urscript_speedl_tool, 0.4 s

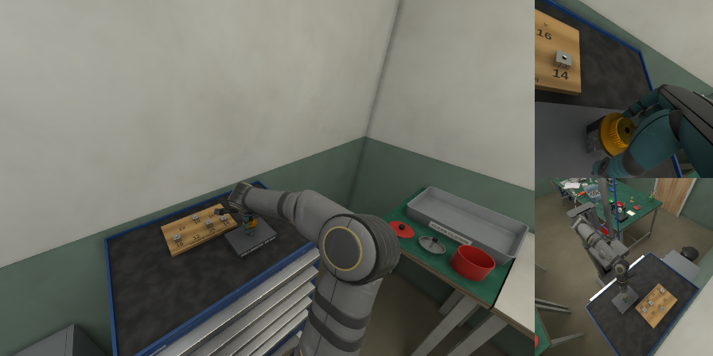R -62 520 538, 0 100 -2, 12 2 99, 40, tips 13 4 105, 13 74 106, 6 37 61. Base. Camera 605, 0 53 85, 100 0 0

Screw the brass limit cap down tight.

speedl(in_tool([0.000, -0.002, -0.004, 0.00, -0.01, -2.04]), a=5)
rq_move(130)
set_thumb([0.000, 0.000, 0.000])
set_index([0.000, 0.000, 0.000])
set_middle([0.000, 0.000, 0.000])
set_base([0.000, 0.000, 0.000])
